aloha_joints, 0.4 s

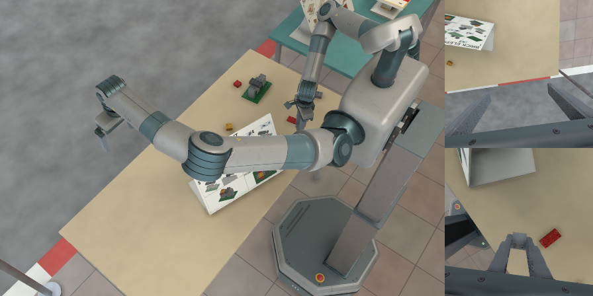R joints 72 30 -125 128 -132 68 60, 349 -138 92, 0 0 -100, 78 -63 0, 31. L joints -35 127 28 77 120 -74 6, 645 567 576, 21 0 -98, 0 100 0, 128. Torso joints 916. Base. Camera -126 924 1658, 37 -40 -84, -78 -63 -4
[-0.604, 2.217, 0.497, 1.346, 2.100, -1.286, 0.105, 1.00, 1.264, 0.529, -2.185, 2.226, -2.303, 1.182, 1.043, 0.24, 0.916, 0.000, 0.000, 0.000]

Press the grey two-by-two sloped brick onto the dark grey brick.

[-0.604, 2.217, 0.497, 1.346, 2.100, -1.287, 0.105, 1.00, 1.422, 0.576, -2.181, 1.956, -2.008, 1.003, 0.336, 0.00, 0.916, 0.000, 0.000, 0.000]
